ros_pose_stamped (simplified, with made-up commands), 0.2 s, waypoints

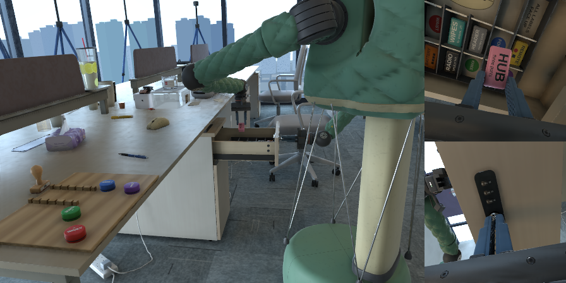R 450 -251 605, 87 49 0, 0 0 -100, 4. L 691 -187 680, -2 3 -100, 83 56 0, 33. Base. Camera -412 1295 1140, 64 -71 -29, -75 -66 -5
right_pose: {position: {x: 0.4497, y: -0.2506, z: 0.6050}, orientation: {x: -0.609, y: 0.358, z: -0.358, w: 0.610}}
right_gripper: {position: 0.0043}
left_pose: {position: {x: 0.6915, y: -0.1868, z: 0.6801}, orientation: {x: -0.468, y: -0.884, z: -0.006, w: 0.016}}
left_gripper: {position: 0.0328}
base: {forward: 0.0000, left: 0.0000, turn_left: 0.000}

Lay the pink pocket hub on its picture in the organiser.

right_pose: {position: {x: 0.4497, y: -0.2519, z: 0.6044}, orientation: {x: -0.609, y: 0.358, z: -0.358, w: 0.610}}
right_gripper: {position: 0.0001}
left_pose: {position: {x: 0.7126, y: -0.2293, z: 0.6443}, orientation: {x: -0.498, y: -0.867, z: -0.002, w: 0.004}}
left_gripper: {position: 0.0000}
